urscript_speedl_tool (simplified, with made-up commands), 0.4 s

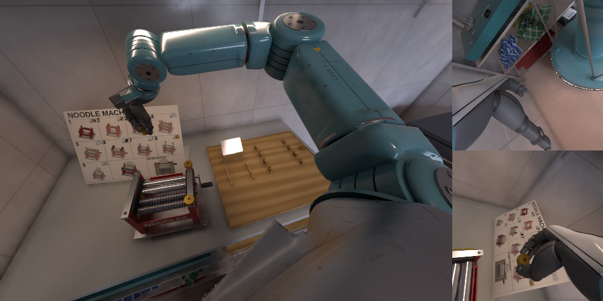R -244 272 369, 1 100 0, -84 1 55, 20, tips 15 28 124, 24 63 125, 6 62 125. L -222 747 -339, 5 89 -46, 42 -43 -80, 96, tips 15 12 123, 21 -106 124, 4 -106 125. Base. Head -41 45. Camera 1357, 0 70 71, 100 0 0

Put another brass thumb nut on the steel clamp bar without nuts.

right: speedl(in_tool([0.161, 0.013, 0.154, -0.01, 0.00, -0.95]), a=5)
right: rq_move(241)
right: set_thumb([0.000, 0.000, 0.000])
right: set_index([0.000, 0.000, 0.000])
right: set_middle([0.000, 0.000, 0.000])
left: speedl(in_tool([0.000, 0.000, 0.000, 0.00, 0.00, 0.00]), a=5)
left: rq_move(0)
left: set_thumb([0.000, 0.000, 0.000])
left: set_index([0.000, 0.000, 0.000])
left: set_middle([0.000, 0.000, 0.000])
set_base([0.000, 0.000, 0.000])
set_head([0.00, 0.00])
